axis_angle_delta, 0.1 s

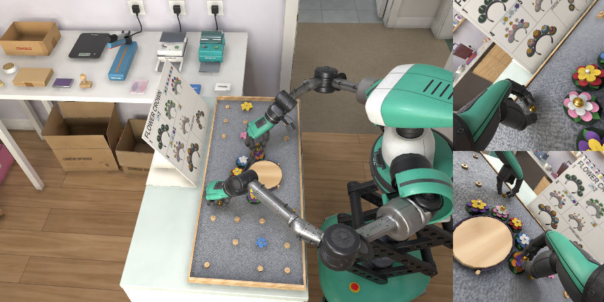R 541 -96 54, 0 1 -100, 94 35 0, 5, tips 16 36 124, 25 56 126, 6 56 125, -10 43 56, -22 41 51. L 662 132 29, 0 0 -100, -95 32 0, 22, tips 15 -28 125, 24 -65 126, 6 -65 125, -10 -40 66, -22 -39 60. Base. Camera 515 883 1190, 10 -64 -76, -99 -9 -5

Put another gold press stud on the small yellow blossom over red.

right position: 0.0 0.0 -0.2; gripper: 0.0; thumb: 0.3 1.5 -0.5; index: -0.3 -1.1 -0.4; middle: 0.0 -0.5 -0.3; ring: 0.0 0.0 0.0; little: 0.0 0.0 0.0
left position: 0.0 0.0 0.0; thumb: 0.0 0.0 0.0; index: 0.0 0.0 0.0; middle: 0.0 0.0 0.0; ring: 0.0 0.0 0.0; little: 0.0 0.0 0.0
base: 0.0 0.0 0.0
